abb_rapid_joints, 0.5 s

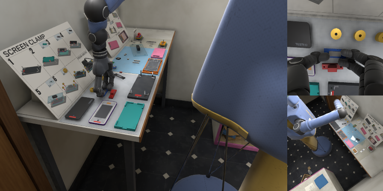R joints 103 -4 -113 105 -64 7 -103, 570 225 868, -1 1 -100, 52 -86 -1, 25, tips 0 -26 159, 15 24 160, -15 19 158. Torso joints 691. Base. Camera -85 649 1366, 57 -60 -56, -72 -69 0
MoveAbsJ [103.0,-3.8,-112.5,105.2,-63.9,6.6,-103.1], vmax, fine, tool0;
g_MoveTo 25.1;
Set_thumb [0.0,-26.3,158.7];
Set_index [15.2,24.0,160.4];
Set_middle [-15.2,18.6,158.2];
Set_torso [690.8];
Set_base [0.0,0.0,0.0];

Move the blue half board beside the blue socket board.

MoveAbsJ [107.7,5.2,-110.3,116.9,-61.8,-4.0,-100.7], vmax, fine, tool0;
g_MoveTo 10.5;
Set_thumb [0.0,-21.5,156.5];
Set_index [15.2,18.6,158.3];
Set_middle [-15.2,18.3,158.0];
